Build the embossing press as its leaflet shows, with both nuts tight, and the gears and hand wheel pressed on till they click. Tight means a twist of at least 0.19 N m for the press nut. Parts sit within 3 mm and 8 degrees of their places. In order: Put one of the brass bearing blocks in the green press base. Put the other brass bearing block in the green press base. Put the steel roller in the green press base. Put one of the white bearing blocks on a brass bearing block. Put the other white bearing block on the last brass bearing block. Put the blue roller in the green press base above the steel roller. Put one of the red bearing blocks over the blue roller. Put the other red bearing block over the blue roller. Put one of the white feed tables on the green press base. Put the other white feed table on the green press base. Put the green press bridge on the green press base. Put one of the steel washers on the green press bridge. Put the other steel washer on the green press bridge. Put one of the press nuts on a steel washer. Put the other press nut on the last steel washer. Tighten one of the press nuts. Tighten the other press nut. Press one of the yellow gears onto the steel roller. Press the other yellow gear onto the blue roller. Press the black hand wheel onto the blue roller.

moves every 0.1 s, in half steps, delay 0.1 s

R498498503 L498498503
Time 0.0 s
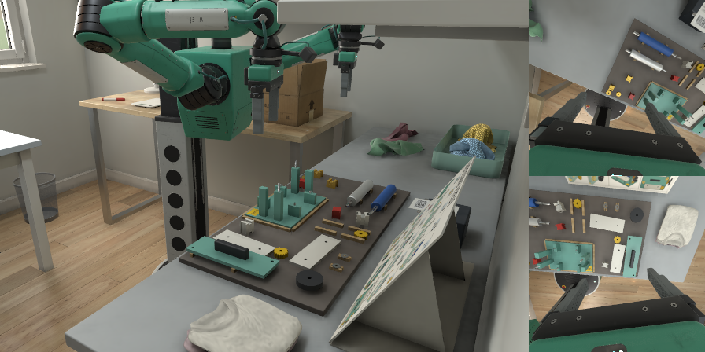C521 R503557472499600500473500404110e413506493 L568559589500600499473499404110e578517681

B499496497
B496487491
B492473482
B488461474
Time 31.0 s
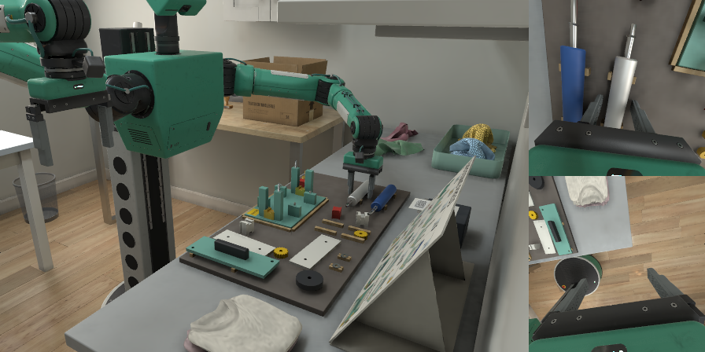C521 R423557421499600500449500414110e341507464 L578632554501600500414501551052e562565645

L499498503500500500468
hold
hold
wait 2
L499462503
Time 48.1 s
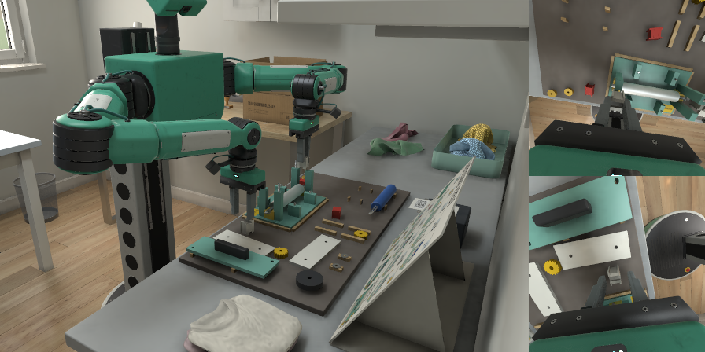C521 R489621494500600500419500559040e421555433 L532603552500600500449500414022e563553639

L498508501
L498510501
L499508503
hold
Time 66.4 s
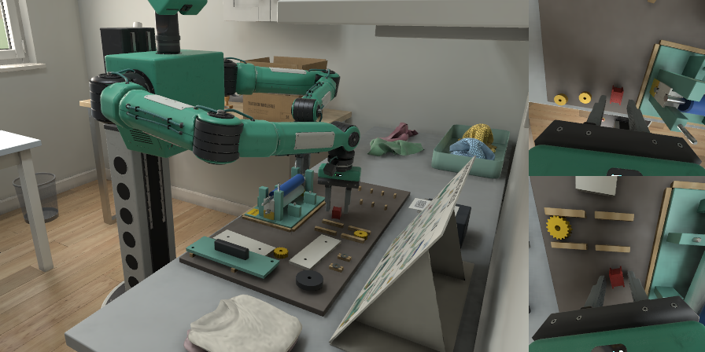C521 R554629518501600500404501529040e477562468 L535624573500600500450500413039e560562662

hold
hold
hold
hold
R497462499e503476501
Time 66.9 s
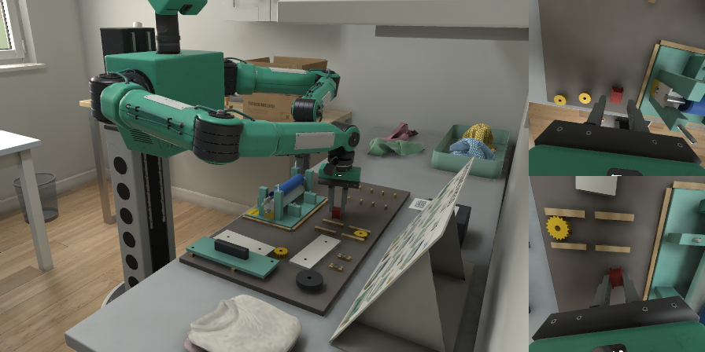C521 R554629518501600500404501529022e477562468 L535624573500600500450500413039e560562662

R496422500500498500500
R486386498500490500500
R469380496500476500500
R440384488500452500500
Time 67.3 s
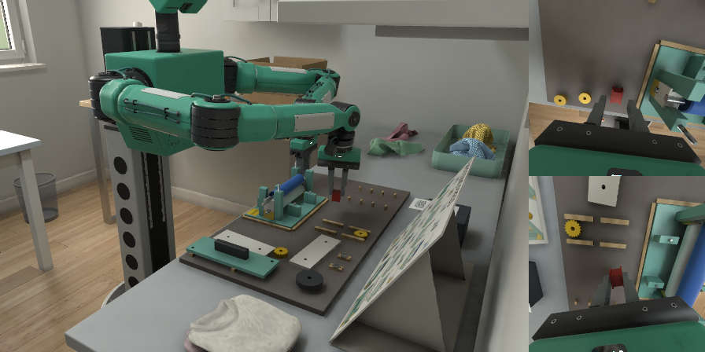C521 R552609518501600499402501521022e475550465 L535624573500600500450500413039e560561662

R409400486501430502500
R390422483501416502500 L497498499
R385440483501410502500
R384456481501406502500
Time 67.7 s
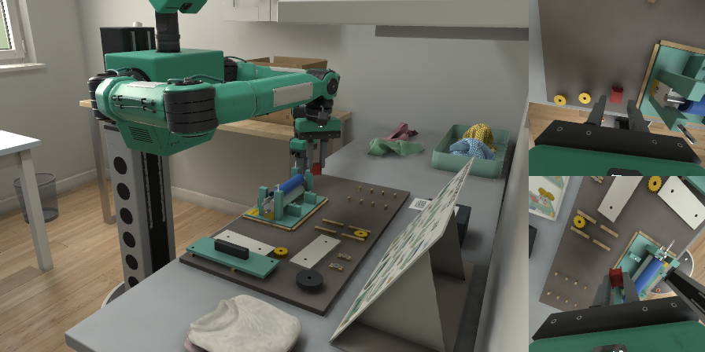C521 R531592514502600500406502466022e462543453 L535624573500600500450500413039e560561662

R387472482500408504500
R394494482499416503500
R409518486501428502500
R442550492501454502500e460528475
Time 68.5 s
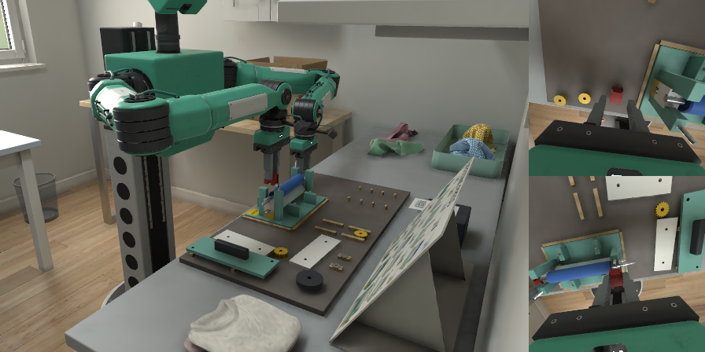C521 R507602511500600500449500414022e445549442 L535624573500600500450500413039e560562662

hold
hold
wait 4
R499498503
hold
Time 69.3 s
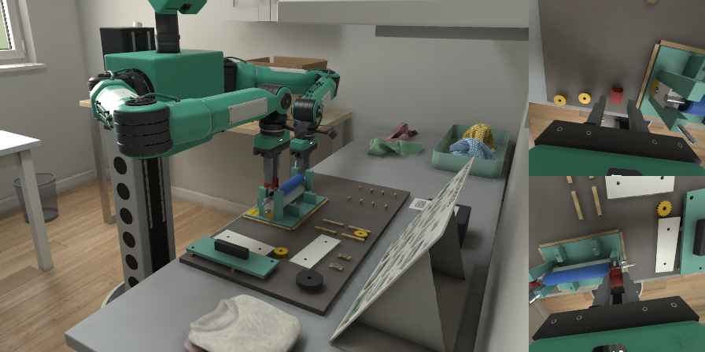C521 R507604511500600500449500414022e445550442 L535624573500600500450500413039e560562662

hold
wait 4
R497500499
R496504500497500499500
R496508500
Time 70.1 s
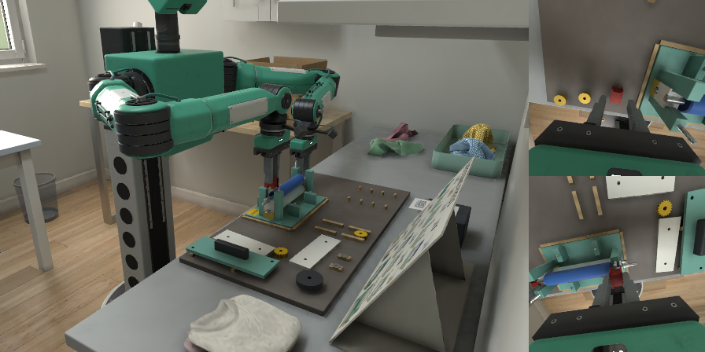C521 R508604511500600500449500414022e446550442 L535624573500600500450500413039e560562662

R496508502
R498510501
R498508501
R497506499
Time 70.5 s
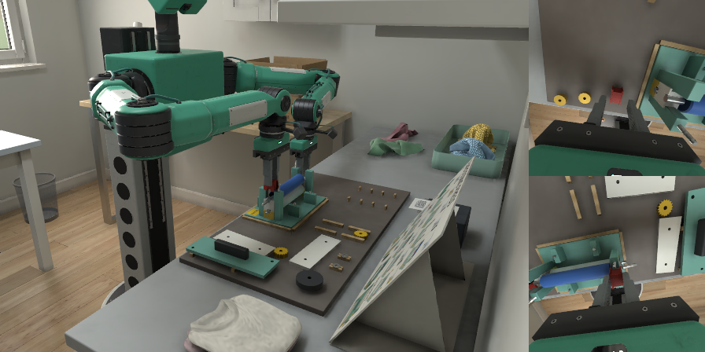C521 R507606511501600499449499414022e446551442 L535624573500600500450500413039e560562662

hold
hold
R498520501 L498520501
R498538501 L500538500
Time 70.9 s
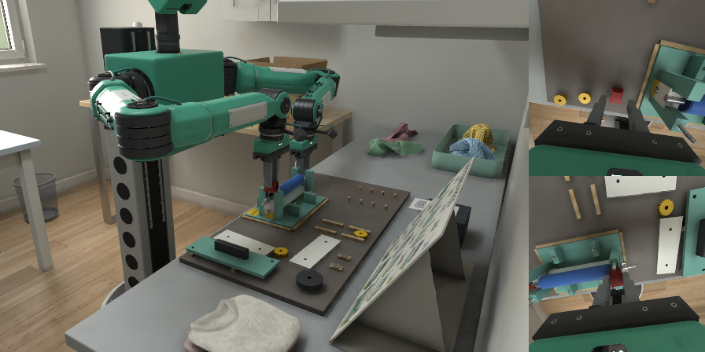C521 R507607511501600499449500414022e446552442 L535624573500600500450500413039e560562662

R498532501 L501534502501500497500
hold
hold
hold
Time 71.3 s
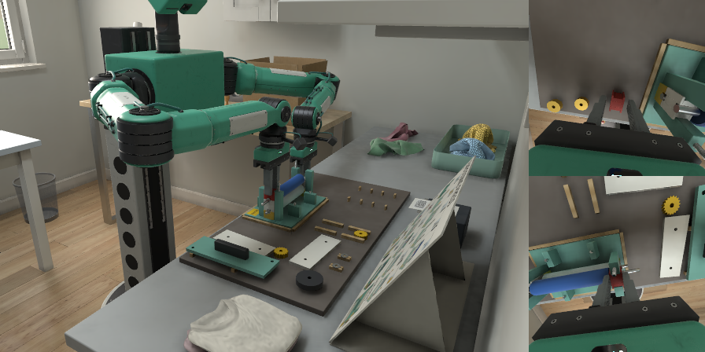C521 R507612511500600499449500414022e446555442 L535630573501600500450501413039e560565662

R497500499500500500510 L497498499500500500461
hold
hold
hold
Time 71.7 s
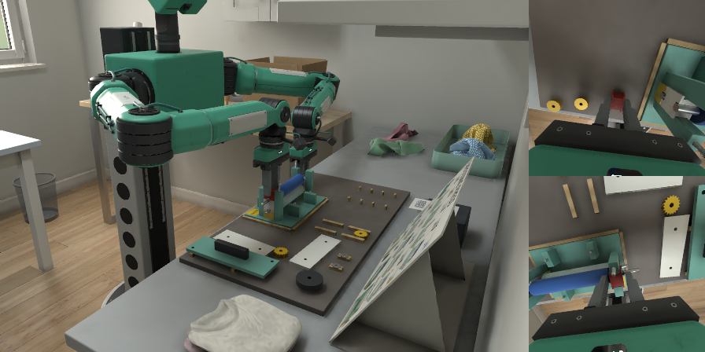C521 R507612511500600499449500414032e446555442 L535630573501600500450501413023e560565662

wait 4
L501498502
hold
hold
hold
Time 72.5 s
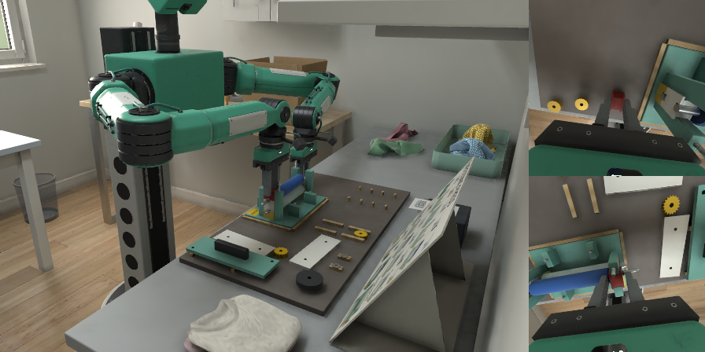C521 R507612511500600499449499414032e446555442 L535630573501600500450501413023e560564662

R498462501 L498474501
R501428497500504500500 L498446501e504470503
R512418476500526500500 L497424499e504460500
R524436451500552500537 L496416497e504456495
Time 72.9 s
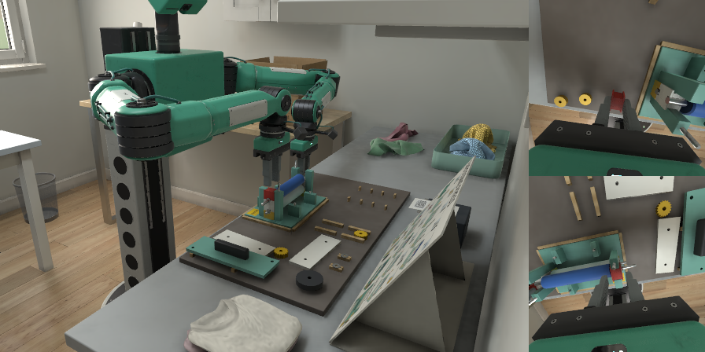C521 R508601509500600499443500418032e445549441 L535620573501600500450500413023e560559662

R538466429500574500500 L495412478
R542494420500586500500e486492494 L494412458501500502500
R545516414500592500500 L491414439
R545528412498592501500 L489420431
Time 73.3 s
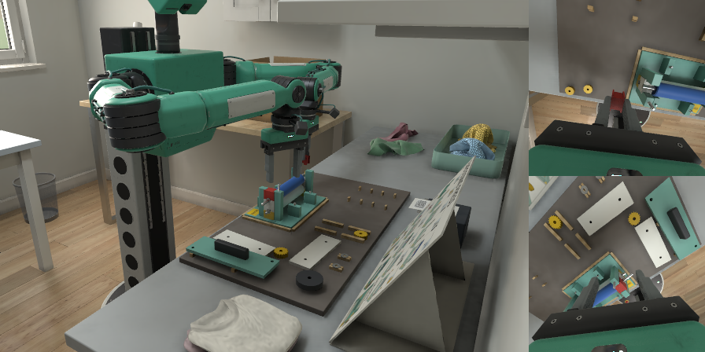C521 R516597495500600500410500456069e442547440 L534605568500600500450500413023e561553658

R544538415497590499500 L488436432500502500500
R545546416499590498500 L491454439
R545558416499590498500 L493488456
R542570420497588499500 L495520473
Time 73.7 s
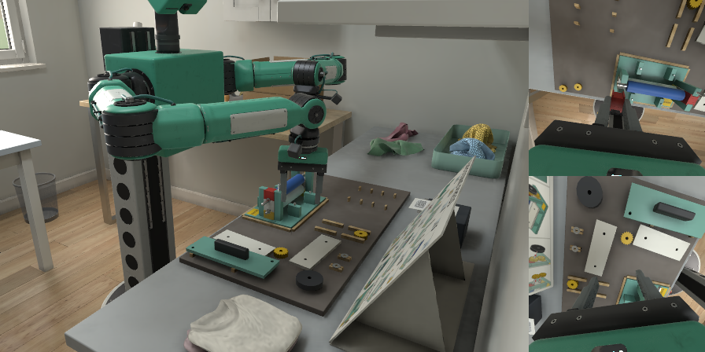C521 R527608475499600500404499528069e441552440 L532593553500600500449500414023e563546640

R533582442497564499500 L497542490
R521588467499540498500e513536507 L497548499
R507576487499518498500 L497540504e500518500
R501554497 L497526504
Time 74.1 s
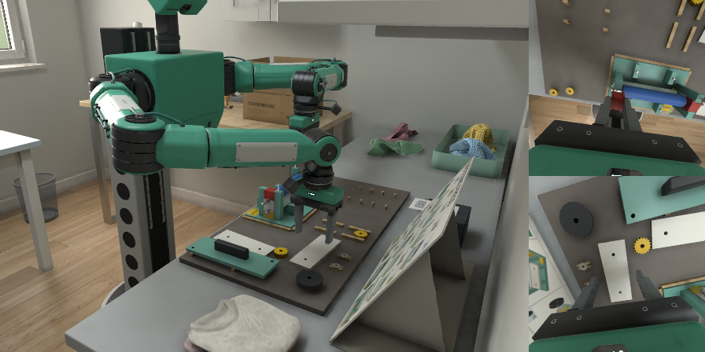C521 R532625466499600500419499559069e443559441 L532603552500600500449500414023e563551639

R496526502 L498508501
R497510504 L498504501
hold
hold
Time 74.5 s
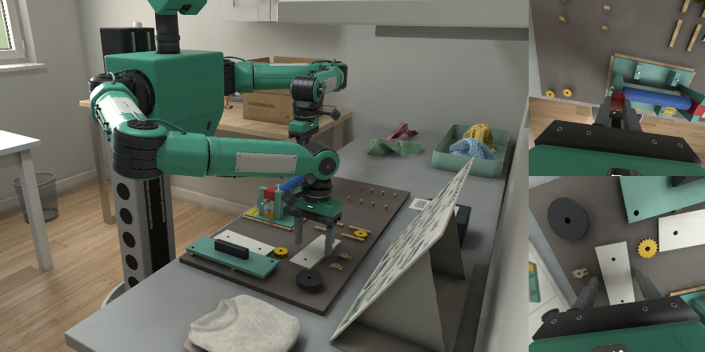C521 R532628466500600500419500558069e443560441 L532604552500600500449500414023e563551639

L499498503
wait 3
L498500501
L498502501
L499506503
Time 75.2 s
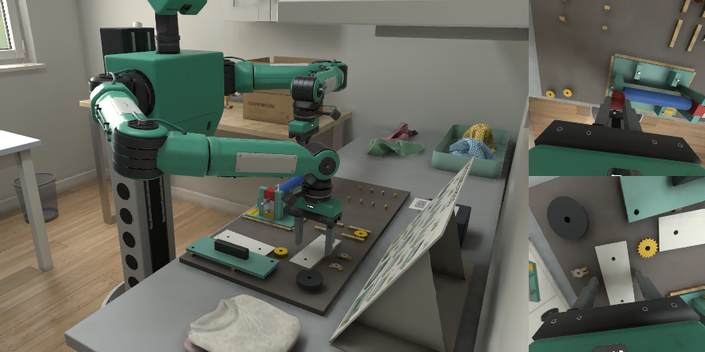C521 R532628466500600500419500558069e443560441 L532604552500600500449500414023e563551639

L499508503
L499510503
L498508501
L498506501
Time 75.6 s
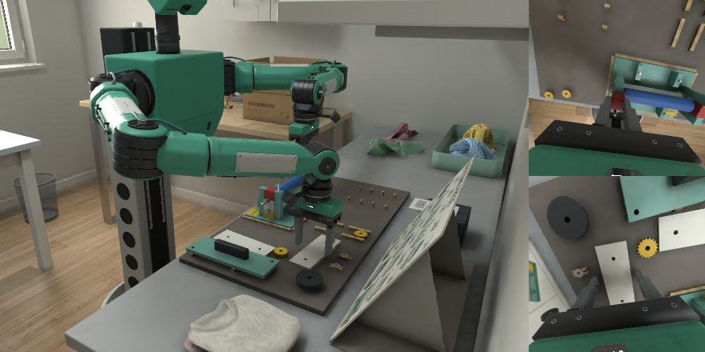C521 R532628466500600500419500558069e443560441 L532606552500600500449500414023e563552639

hold
hold
hold
R498516501 L498518501
R498530501499500498500 L498536501
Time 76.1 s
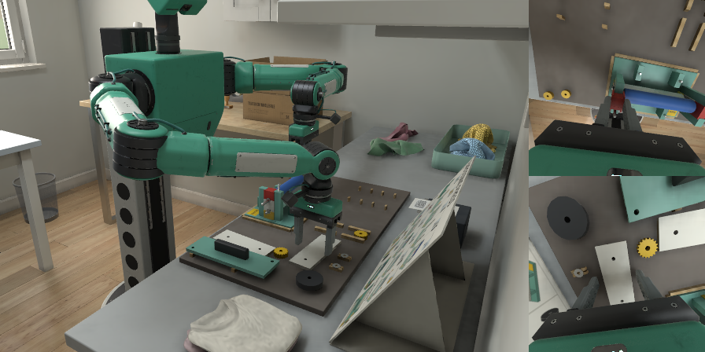C521 R532628466500600500419500558069e443560441 L532607552500600500449500414023e563553639

R498526501 L498532501
hold
hold
hold
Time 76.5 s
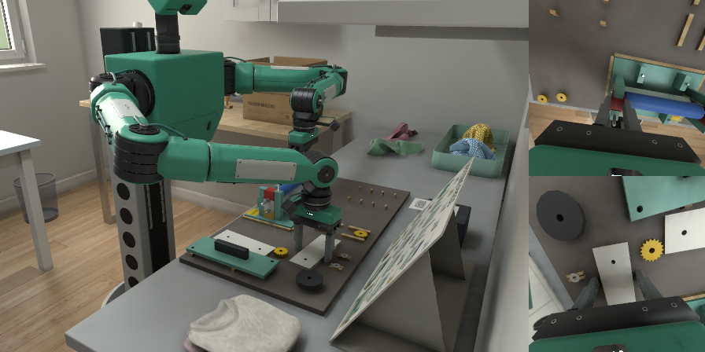C521 R532633466501600500419501558069e443562441 L532612552500600500449500414023e563556639

R500498500500500500460 L499500503500502500510
R500498500500500500460
R499498503500500500460
R499498503500500500490 L498498501
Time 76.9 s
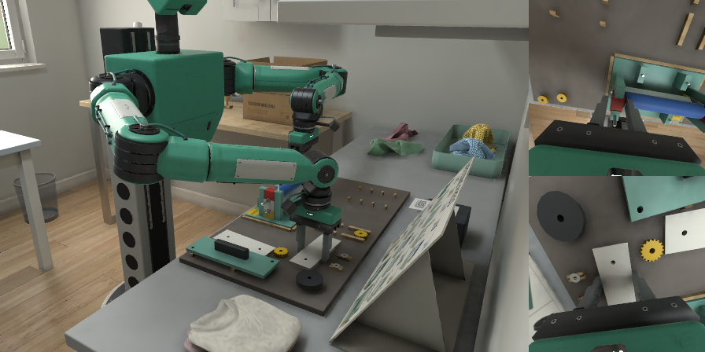C521 R532633466501600500419501558055e443563441 L532612552501600500449500414033e563556639

R499498503500500500490
R498498501500500500490
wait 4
R498460501 L498466501
R498422505 L503434505500498500500
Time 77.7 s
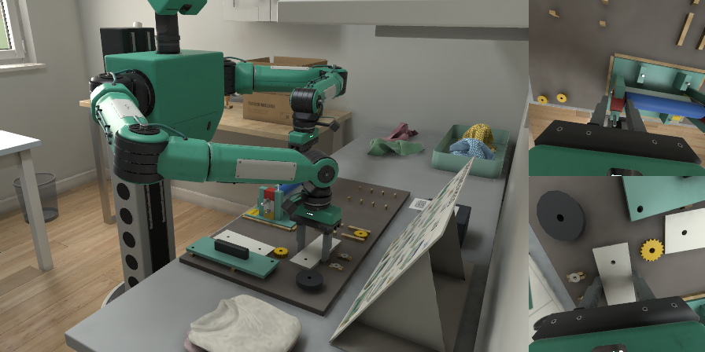C521 R532633466500600500419501558055e444563441 L532612552500600500449500414033e563556639

R498394519501500502500 L522416520500490500500
R497396538503498505500 L546422541500482500500
R498408575507496510500 L572440562500472500500e493468578
R496424610510494515500 L588462574500466500500
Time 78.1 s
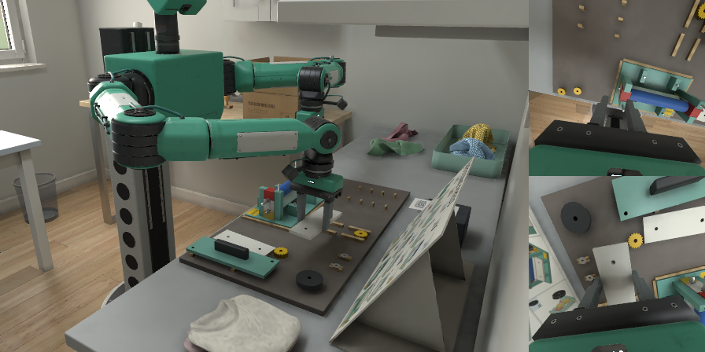C521 R532610474498600502418497557055e446553442 L541595559500600500459500409033e562547649

R494440633512494519500 L596478581500462500500
R494452641513494520500 L598488585500462500500
R492466641514494522500 L597494583500462500500
R492482637515494520500 L596498581500462500500e478502570
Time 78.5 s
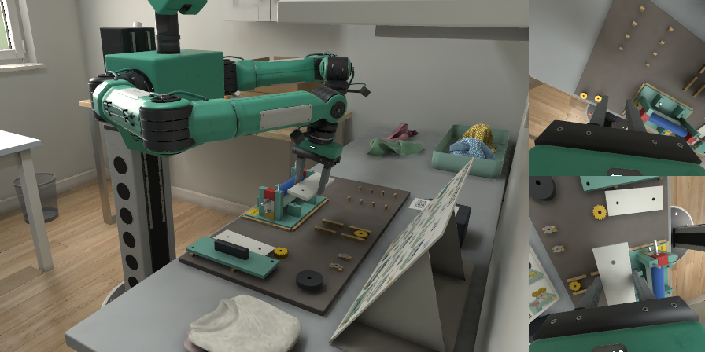C521 R530600502483598510417480553055e459550450 L561592576500600500486500401033e558547669

R492510616513496516500 L598502580502462499500e478504566
R492538590509496513500 L595504579502462499500e478502554
R493566548e526542525 L588506574502464499500
R495580516e510542511 L576504564500470500500
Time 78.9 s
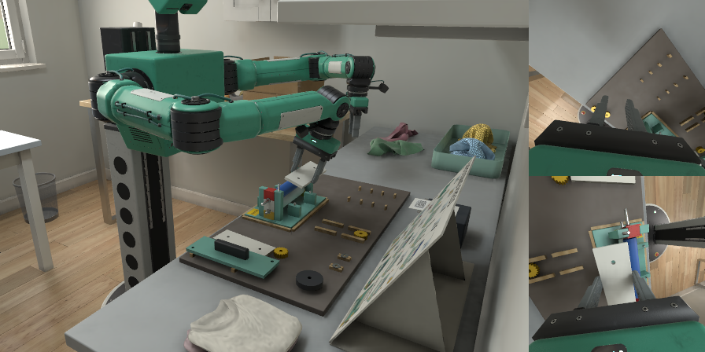C521 R530605520473595515418470549055e468553457 L579593591499600500510500400033e554548679

R496566497 L558502547499478498500
R496546497 L536504531501484497500
R499518498 L517500516
hold
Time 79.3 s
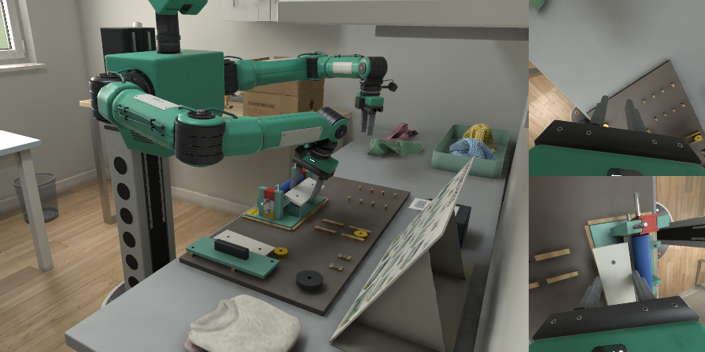C521 R529618521473595515418469549055e469560458 L590594600500600500525500403033e552548684

hold
L496496497500500500500
hold
hold
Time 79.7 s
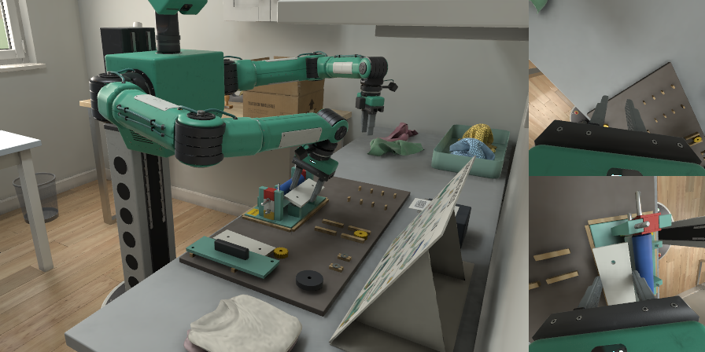C521 R530618521474595515418469549055e469560458 L590594601500600500525500403033e551548685

hold
R496498497 L496496497
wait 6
R496500500
R496504500
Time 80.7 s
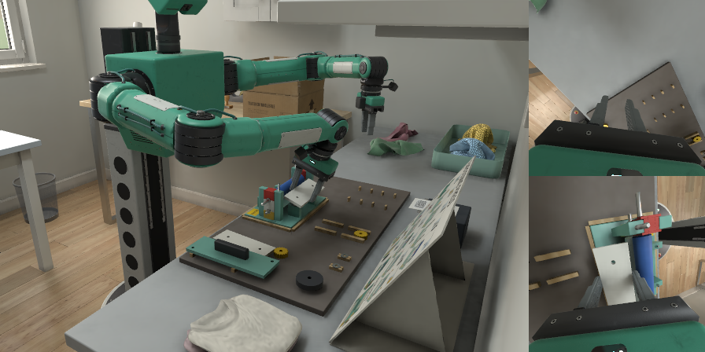C521 R529618521474595515418469549055e468560458 L590594600500600500525500403033e552548685

R495508498
R493510499
R494510501
R494508501
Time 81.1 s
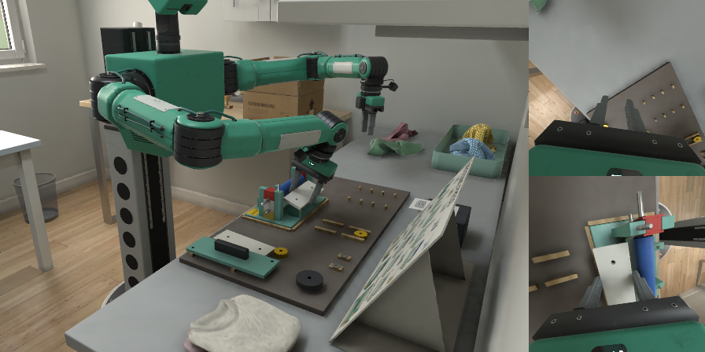C521 R529620520474595515418469549055e468561458 L590594600500600500525500403033e552548685

R496504500
hold
R496500500500500500500
hold
R497500499499500498500
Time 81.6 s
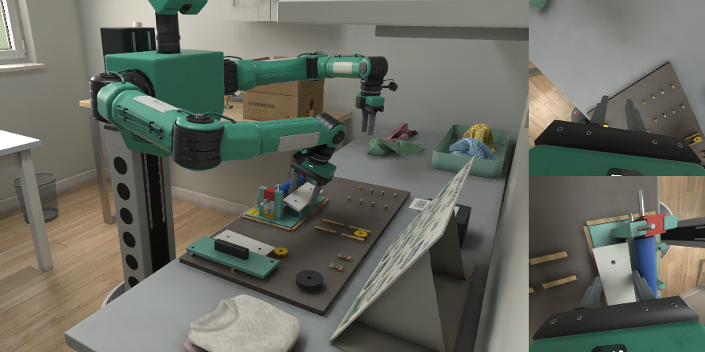C521 R528621521474595515418470549055e468562458 L590594600500600500525500403033e552548685

R497502499496500493500
R498502501494500488500
R498502501492500484500
R498502501492500484510 L497498499
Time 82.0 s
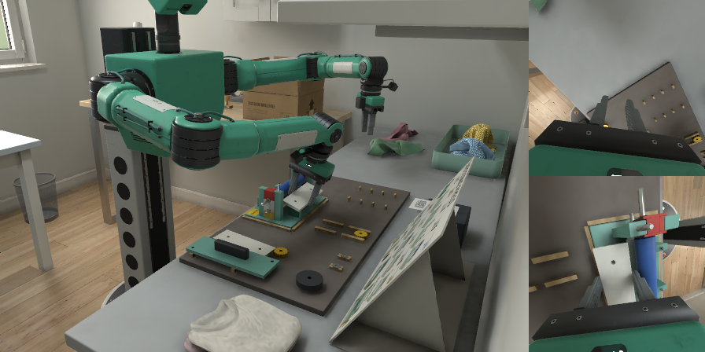C521 R528621521478597513417475550055e467561457 L590594600500600500525500403033e552548685

R499500498495500489505
hold
hold
hold
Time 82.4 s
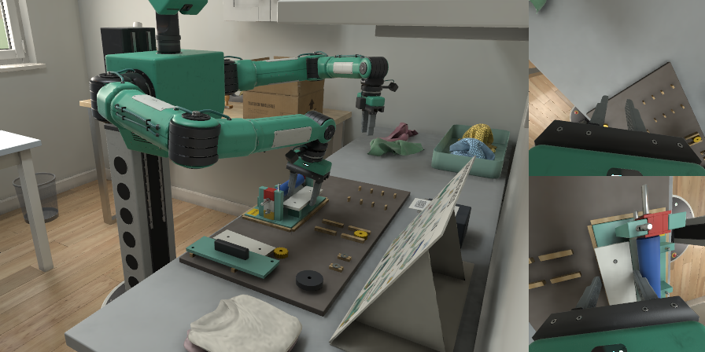C521 R529622521486599509415483551060e466560456 L590594600500600500525500403033e552548685

hold
R499488498
R501476497
R504458495
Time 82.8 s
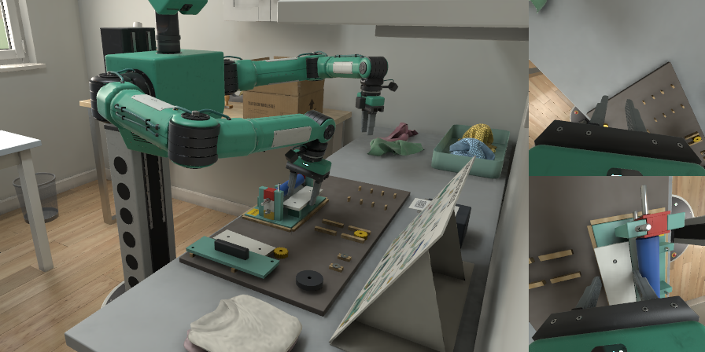C521 R529621520486599509415483551060e466560456 L590594600500600500525500403033e552548685

R508446494
R507436492
R501432484499494498500
R476436458498472496500
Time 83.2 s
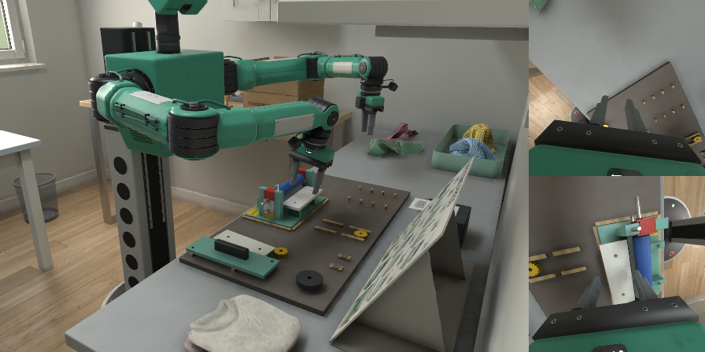C521 R531609519486599509415483550060e466553456 L590594600500600500525500403033e552548685

R446446431498450496476
R426466408499434494500
R418488398500426491500e405492439
R416506395500422491500e392502439
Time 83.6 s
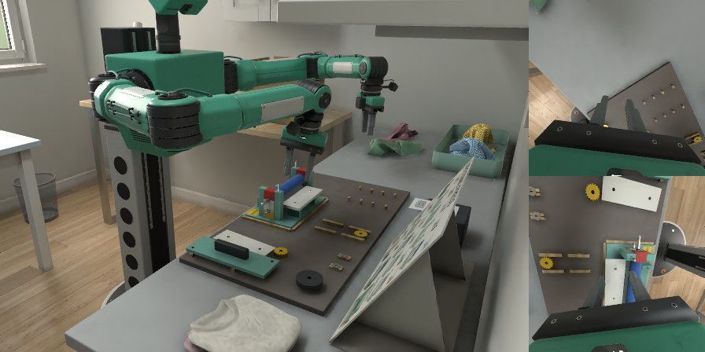C521 R522600507487599503404487523036e456549448 L590594600500600500525500403033e552548685

R417514396501422493500e389508447
R417524399502424495500e378516450
R418528403504426494500e376518460 Le504504494
R418536403504424494500e371520468
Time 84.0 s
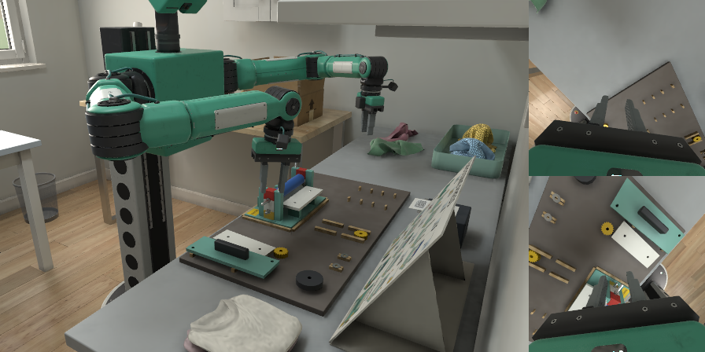C521 R505603486493600498405493468036e432550436 L590594600500600500525500403033e552548685

R422540405505426493500
R430548417504434495500
R439550430504444495500
R458546454504462498500
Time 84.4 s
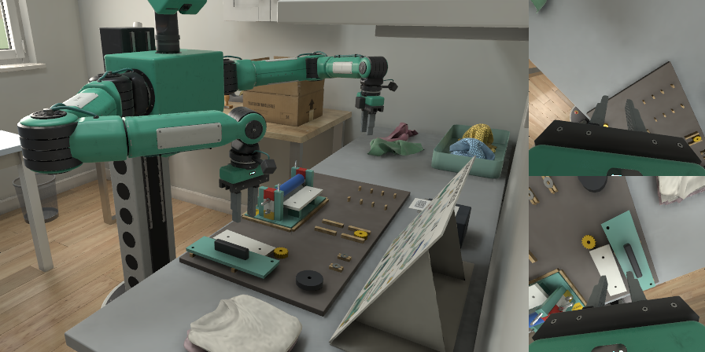C521 R490611466499600499433499425036e405555431 L590594600500600500525500403033e552549685

R478536475502480499500
R494520492
R497506499
hold
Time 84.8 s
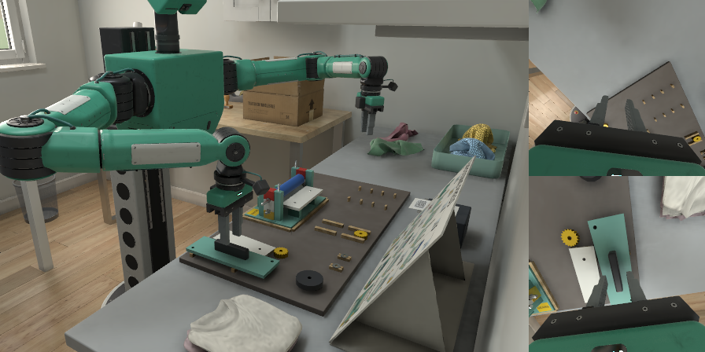C521 R484619460500600501448501414036e396557431 L590594600500600500525500403033e552549684

hold
hold
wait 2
R499498503
hold
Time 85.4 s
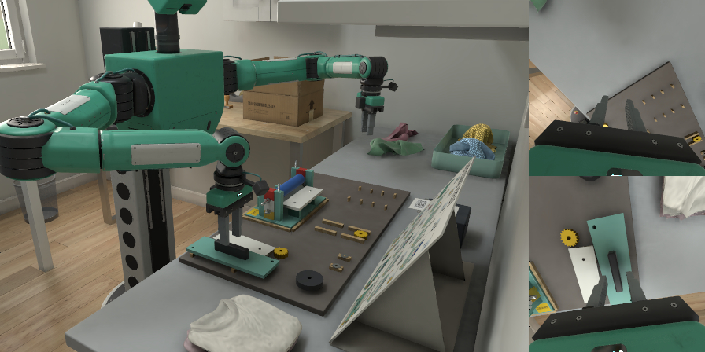C521 R484619460500600501448501415036e396557431 L590594600500600500525500403033e552549684

R499498503
hold
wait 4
R498518501497498499500
R499538503
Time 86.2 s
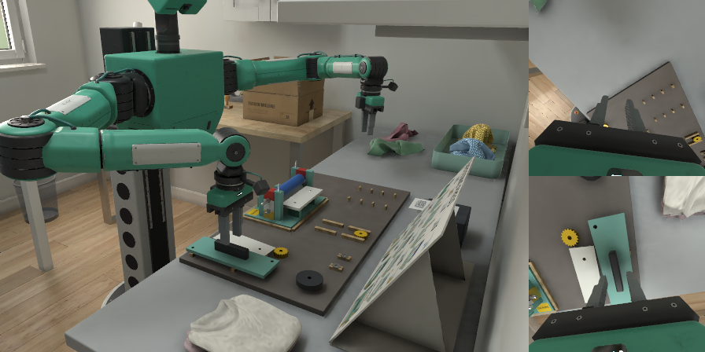C521 R484619460500600501448500414036e396558431 L590594600500600500525500403033e552549684

R499542503
R498532501499500498500
R496518502
hold
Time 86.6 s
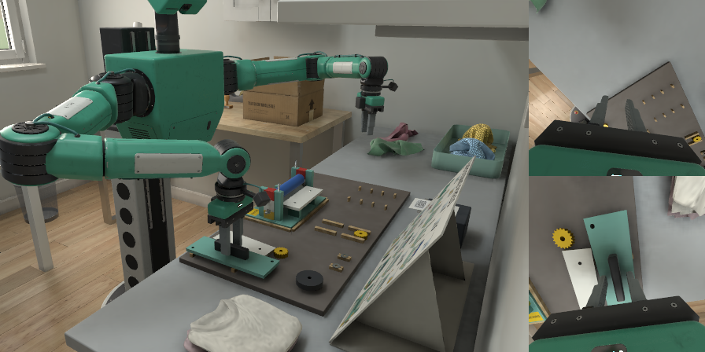C521 R484627460500600499449500414036e397560431 L590594600500600500525500403033e552549684

hold
R500498500500500500464
hold
hold
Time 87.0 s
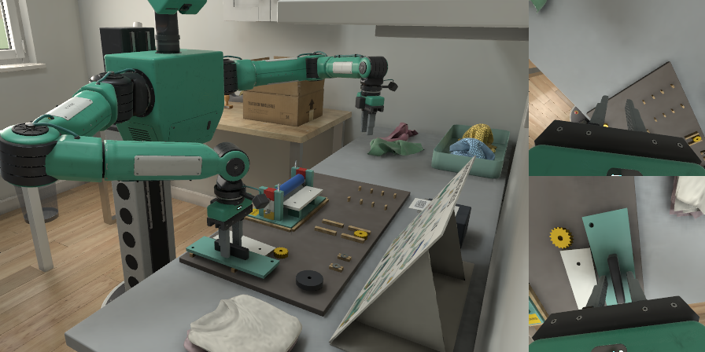C521 R484628460501600499449500414033e397560431 L590594600500600500525500403033e552549684

hold
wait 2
R492494493
R488492486
R487494484
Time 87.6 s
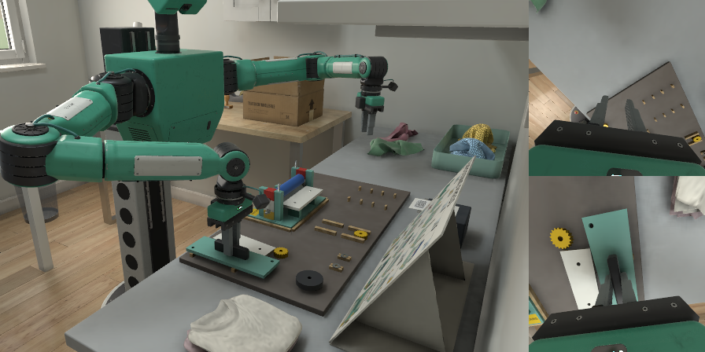C521 R484628460501600499449500414016e396560431 L590594600500600500525500403033e552549684

R491500487
R494502492
R496500497500500500520
hold
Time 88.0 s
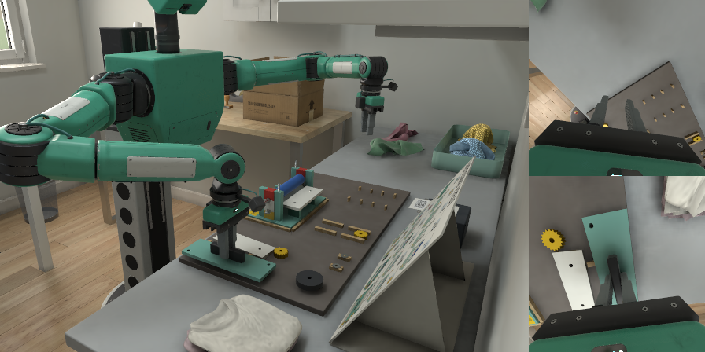C521 R482628457501600499449500414016e394560431 L590594600500600500525500403033e552549684

hold
hold
hold
hold
R498470501
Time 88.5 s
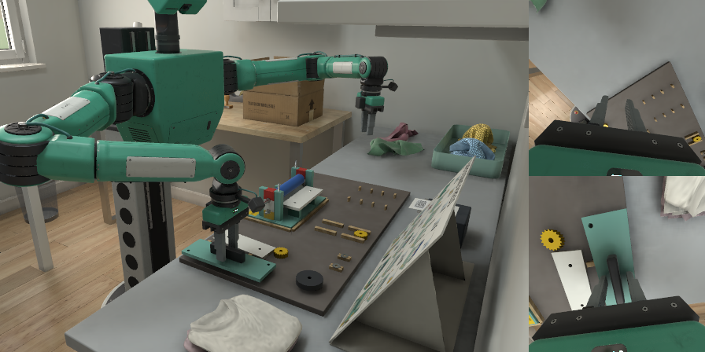C521 R482628457501600499449500414036e394560431 L590594600500600500525500403033e552549684

R500444504e504476498
R508436525500504500500e514476497
R518448549500506500500
R530478577500510500500
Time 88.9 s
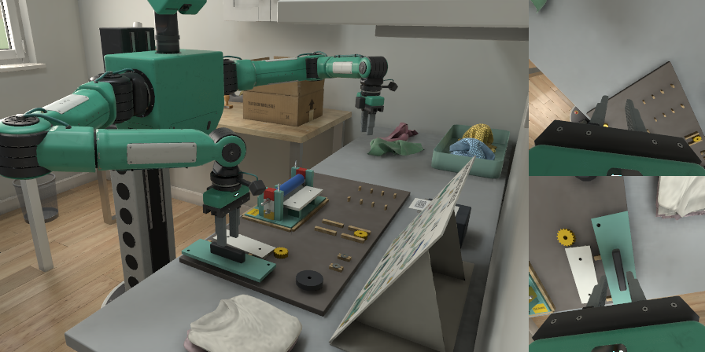C521 R483618460501600499447500415036e394557431 L590594600500600500525500403033e552549684

R536508592501510502533
R530536577501508502500
R517552550500506500500
R506552524
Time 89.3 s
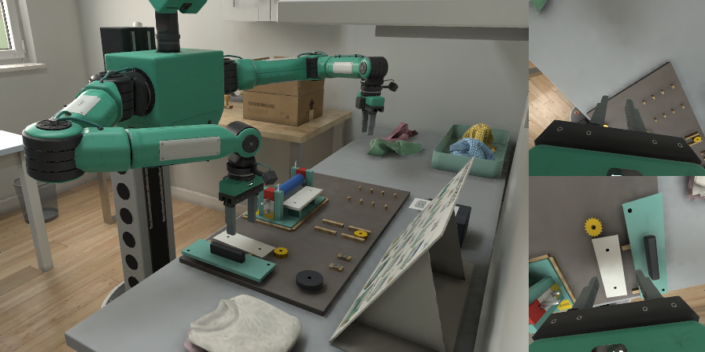C521 R490623476500600499442499419069e410560431 L590594600500600500525500403033e552548684

R499540507e510514502
R498520501e504500500
R498506501e502498499
Re503502501
